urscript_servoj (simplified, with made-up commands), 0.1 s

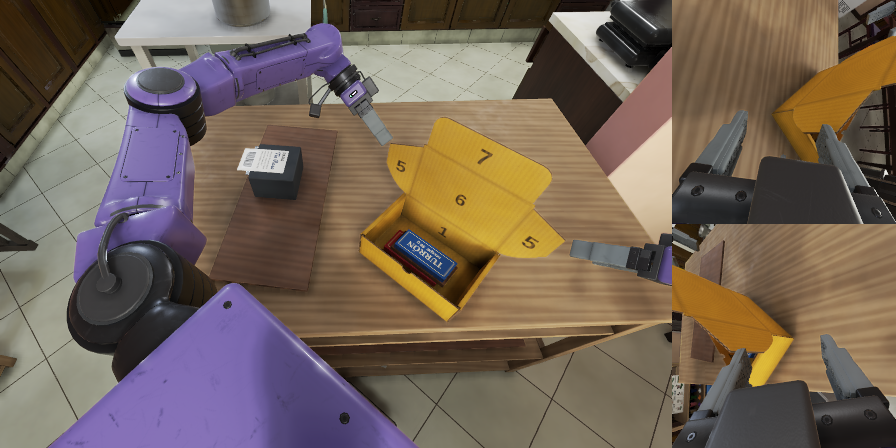R joints 68 53 114 93 -47 -72 13, 570 -130 993, 14 75 -65, 62 -58 -53, 78. L joints 96 58 74 65 -5 -92 -19, 591 315 994, 6 -76 -65, -69 -50 53, 78. Torso joints 749. Base. Head 40 56. Camera 104 45 1452, 43 36 -83, 64 -77 0
right: servoj([1.1817, 0.9210, 1.9813, 1.6190, -0.8213, -1.2484, 0.2317])
right: rq_move(42)
left: servoj([1.6799, 1.0149, 1.2862, 1.1362, -0.0850, -1.5989, -0.3286])
left: rq_move(44)
set_torso([0.749])
set_base([0.000, 0.000, 0.0000])
set_head([0.6928, 0.9810])

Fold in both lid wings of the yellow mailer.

right: servoj([1.1848, 0.9169, 1.9697, 1.6634, -0.8673, -1.1956, 0.2475])
left: servoj([1.6949, 1.0567, 1.2813, 1.2413, -0.1282, -1.5191, -0.3360])
set_base([0.000, 0.000, 0.0003])
